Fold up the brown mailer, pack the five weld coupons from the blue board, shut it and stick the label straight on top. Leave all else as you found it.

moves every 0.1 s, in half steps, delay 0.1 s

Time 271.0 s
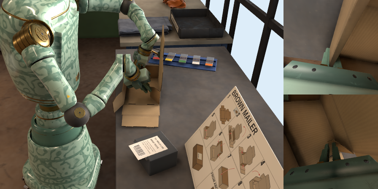C534 R514689535551581529586453480010e443669463 L496697585468595502496501400009e484625647

R486484499483498511500
R420476472496490537527
R396460448498488551500 L498502501501500502500
R400448437490488557530
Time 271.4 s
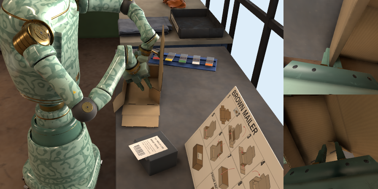C534 R507685533539589522592463487037e450667467 L496697585468595502496501400009e484625647

R400450440484490559500
R390460447483492558513
R379472456483494555500
R376484464484494554509
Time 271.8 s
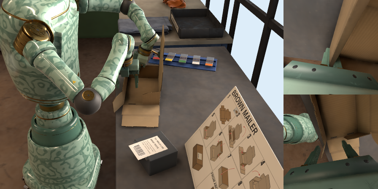C534 R482675521496599512600504496071e457644451 L496697585468595502496501400009e484625647

R378500468488496551500
R388514470489496547500e483490475
R431538479494498528500
R481556487498500504500
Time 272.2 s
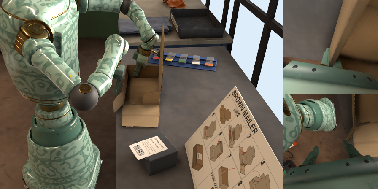C534 R462677516469595504595531497080e456639447 L496697586468595502496501400009e484625647

R535550482499500480500
R569530477501500466500
R587516493508502465500e481534505
R589508518513502471500e493544523
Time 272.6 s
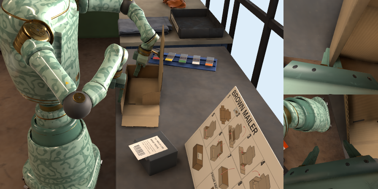C534 R473687512487599506599513497079e449648445 L496697586468595502496501400009e484625647

R576506549515502477500
R556504573515502480500
R522502588510500484500
R489502588505500491500e525526559
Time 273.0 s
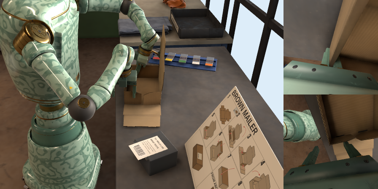C534 R485688523499599515600502496080e451654453 L496697586468595502497501400009e484625647

R464500576
R459502557
R503500526
R554498503
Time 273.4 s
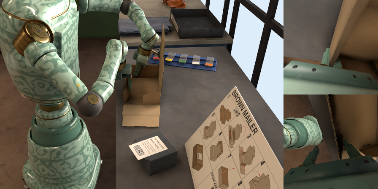C534 R479688538502599516600499496080e456658463 L496697586468595502496501400009e484625647

R572496493e511498517
R562488491
R536458478497506500500
R516432456494516502497
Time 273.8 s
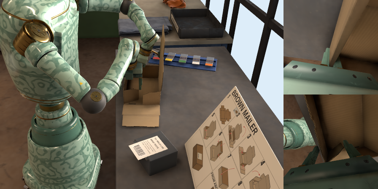C534 R492684535501599515600499495080e461654465 L496697586468595502496501400009e484625647

R505446421497542505500
R503476392500568510478e462462412
R498502383507582515500e434486409
R497514389511584517472e422492417
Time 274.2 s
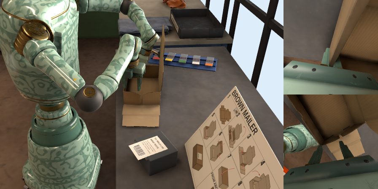C534 R493678515501599516588506453055e454645449 L496697586468595502496501400009e484625647

R495520393514582520500e417492423 Le499510498
R495524396515582519480e413490431
R495528399517582517500e412488440
R496536403518582519495e416486450
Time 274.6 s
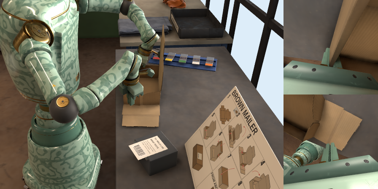C534 R492683493501596527543524413003e436643434 L496697586467595502496501400009e484626647

R496560416520574522500e427496467
R499576432522564521500
R500554459516540513500
R499520486
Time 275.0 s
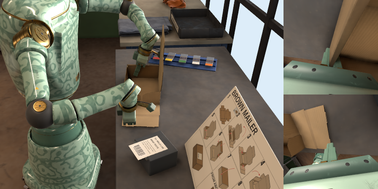C534 R492695479502592539499539408000e425643429 L496697586467595502496501400009e484626647

hold
hold
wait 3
R500498503
hold
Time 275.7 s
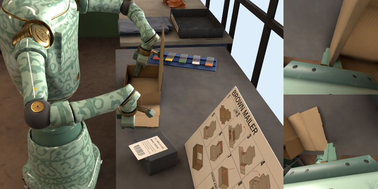C534 R492696478503592540497540408000e423643429 L496697586467594502496501400009e484626647

hold
hold
R501506502 L498502501496500501500
R504512502 L498502501490500500500
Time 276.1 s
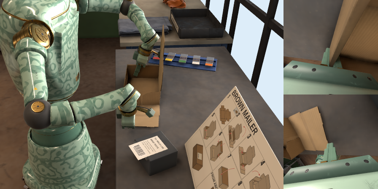C534 R492696478503592540497540408000e423643429 L496697586467594502496500400009e484626647

R504514502 L498502501487500500500
R503512503 L498502501488500502500
R502504519504502499500 L498502501493500501500
R501494536512502498500
